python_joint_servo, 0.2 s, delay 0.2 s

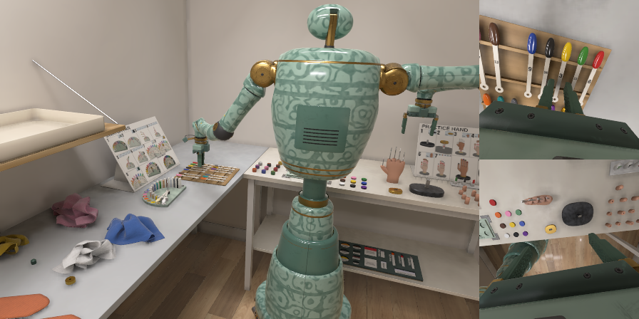R joints 13 95 -23 121 115 -91 57, 319 -439 292, 0 0 -100, 0 -100 0, 110. L joints 3 32 32 67 59 -103 81, 284 607 36, 1 1 -100, 100 -6 1, 20. Torso joints 446. Base. Camera -1342 18 654, 92 21 -32, 23 -97 2
right.servo_j([0.225, 1.665, -0.396, 2.116, 2.009, -1.592, 0.995])
right.gripper.move(0.110)
left.servo_j([0.057, 0.556, 0.551, 1.175, 1.027, -1.801, 1.411])
left.gripper.move(0.020)
torso.move(0.446)
base.move(0.000, 0.000, 0.000)

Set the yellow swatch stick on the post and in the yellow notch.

left.servo_j([0.069, 0.557, 0.533, 1.125, 1.002, -1.745, 1.370])
left.gripper.move(0.006)
